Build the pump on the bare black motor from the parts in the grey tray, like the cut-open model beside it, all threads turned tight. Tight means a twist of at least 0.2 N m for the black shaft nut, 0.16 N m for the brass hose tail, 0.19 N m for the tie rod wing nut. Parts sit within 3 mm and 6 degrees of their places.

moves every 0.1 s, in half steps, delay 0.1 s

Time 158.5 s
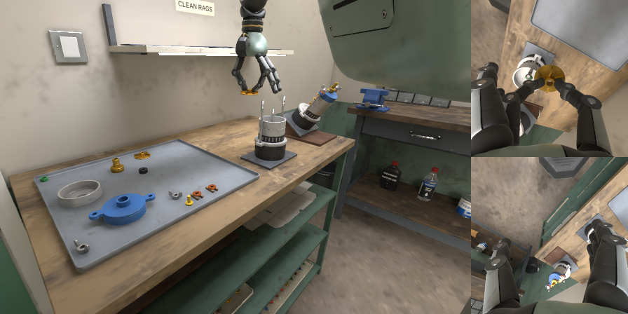C525 R599499401500600500400500497126t500425645i523574647m500574647r477574647e659407358 L515525435500600500407500536014t500517645i523415642m500485647r477415641e466432380

L599524537500484500500e608520531
L563540522503488500500e572530523
L523554506503496500500
L498542499
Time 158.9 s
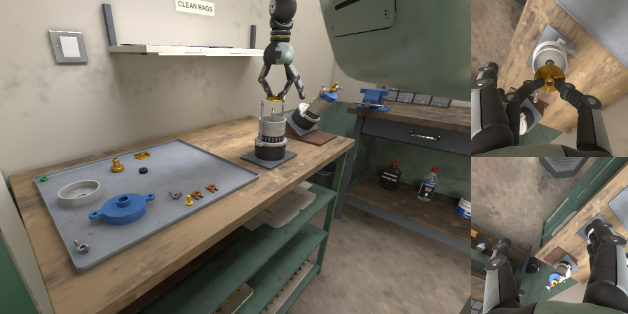C525 R600499401500600500400500497126t500425645i523574647m500574647r477574647e659407358 L534532442499600500403500525014t500517645i523415642m500485647r477415641e487436387

L492518497
hold
hold
hold
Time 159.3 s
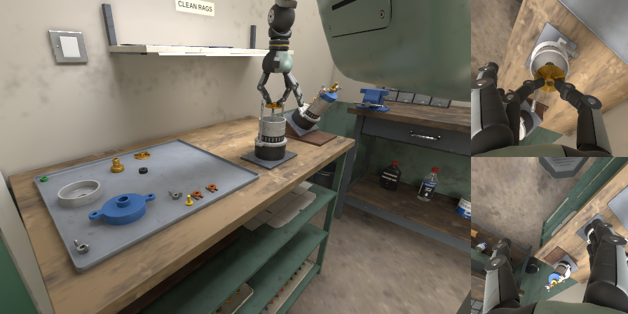C525 R599499401500600500400500497126t500425645i523574647m500574647r477574647e659407358 L533537442500600500403500526014t500517645i523415642m500485647r477415641e487439388

L500498497
L498502499
L497506498
L497508498
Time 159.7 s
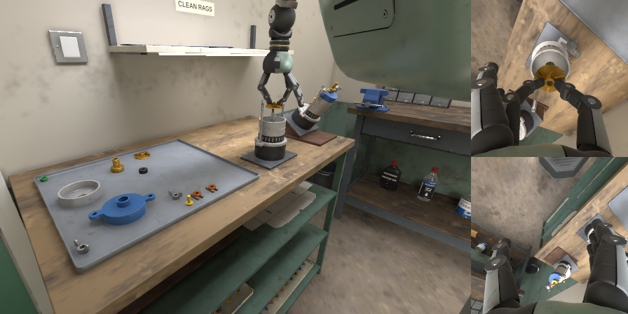C525 R599499401500600500400500497126t500425645i523574647m500574647r477574647e659407358 L533537442500600500403500526014t500517645i523415642m500485647r477415641e487439388

L498508496
L500506497
L500506497
L498508496
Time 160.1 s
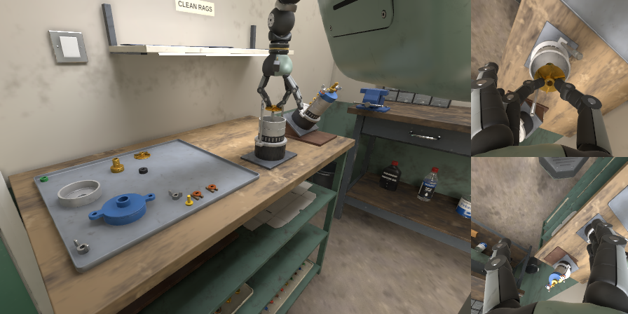C525 R599499401500600500400500497126t500425645i523574647m500574647r477574647e659407358 L533539443500600500403500526014t500517645i523415642m500485647r477415641e487441388

L498510496
L500508497
L500508497
L500508497
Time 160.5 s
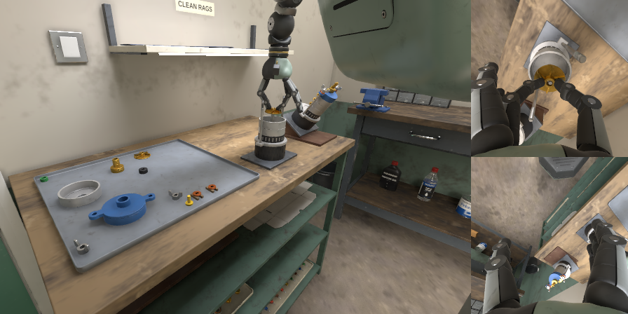C525 R599499401500600500400500497126t500425645i523574647m500574647r477574647e659407358 L533541443500600500403500526014t500517645i523415642m500485647r477415641e488442389

hold
L500498497
hold
hold
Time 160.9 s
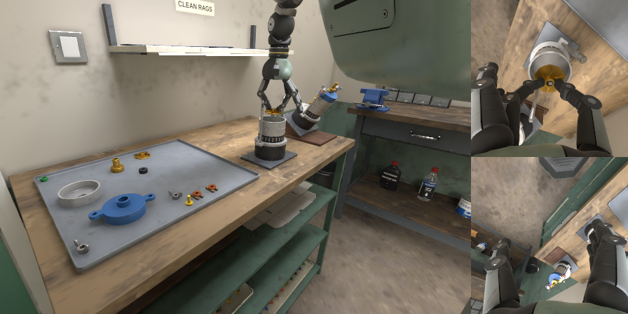C525 R599499401500600500400500497126t500425645i523574647m500574647r477574647e659407358 L533542443500600500403500526014t500517644i523415642m500485646r477415641e488443389

L498498496
hold
hold
L497496498
L497492498
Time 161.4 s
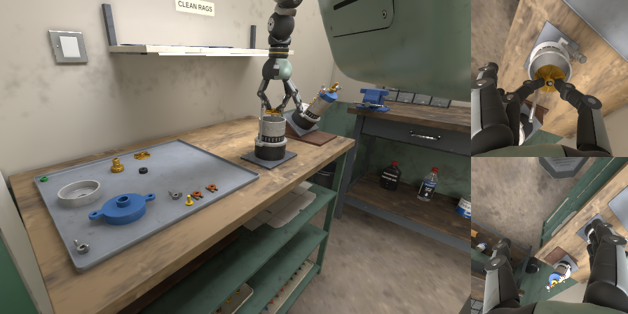C525 R599499401500600500400500497126t500425645i523574647m500574647r477574647e659407358 L533541442500600500403500526014t500517644i523415642m500485646r477415641e488442389

hold
hold
hold
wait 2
L497498498
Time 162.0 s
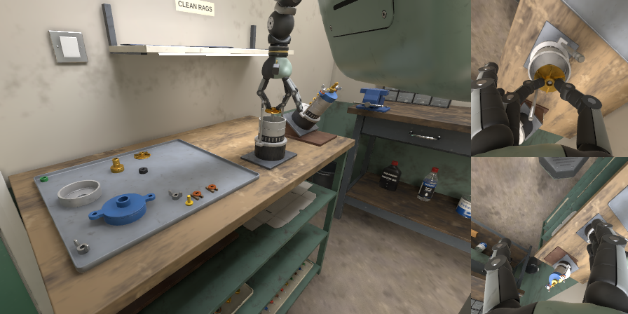C525 R599499401500600500400500497126t500425645i523574647m500574647r477574647e659407358 L533541442500600500403500526014t500517644i523415642m500485646r477415641e487442389

hold
hold
L498498496
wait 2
L500500497
L500504497
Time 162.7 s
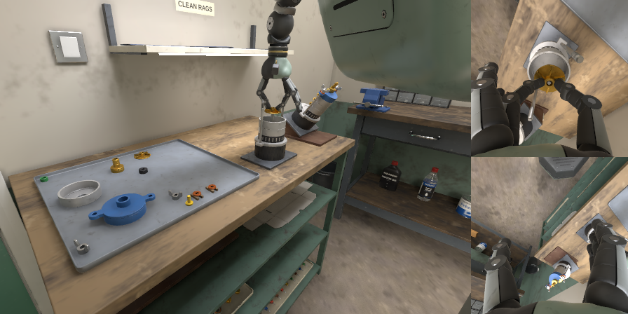C525 R599499401500600500400500497126t500425645i523574647m500574647r477574647e659407358 L532541442500600500403500526014t500517644i523415642m500485646r477415641e487442389

L498504499
L498502499
hold
L497500498
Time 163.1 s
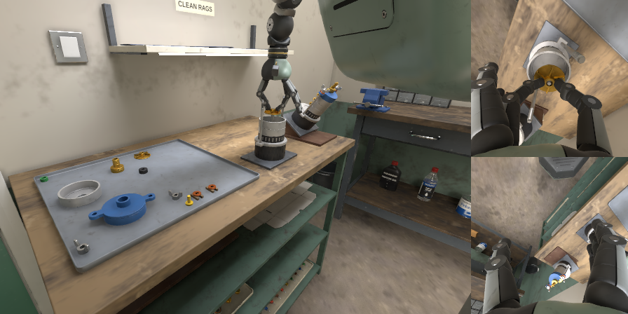C525 R599499401500600500400500497126t500425645i523574647m500574647r477574647e659407358 L533542443500600500403500526014t500517644i523415642m500485646r477415641e487443389

L496500495
hold
L499498494
L500500497
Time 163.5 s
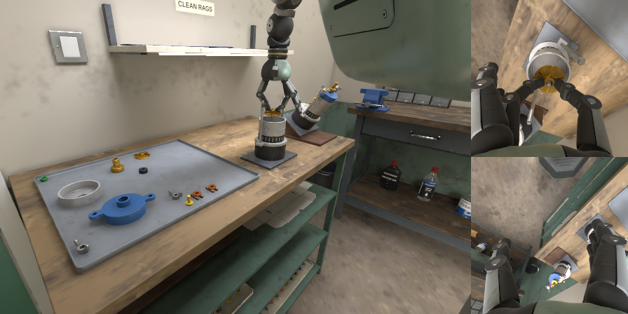C525 R599499401500600500400500497126t500425645i523574647m500574647r477574647e659407358 L532542442500600500403500526014t500517644i523415642m500485646r477415641e487443389

hold
L498502499
hold
hold
